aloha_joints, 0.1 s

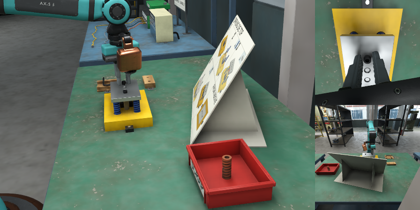R joints 22 -5 105 0 80 78, 566 -205 97, 0 0 -100, 98 -18 0, 19. Camera 99 -1221 465, 46 80 -38, 85 -52 -6
[0.387, -0.084, 1.834, 0.001, 1.388, 1.370, 0.17]

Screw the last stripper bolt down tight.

[0.387, -0.084, 1.835, 0.001, 1.389, 0.741, 0.17]
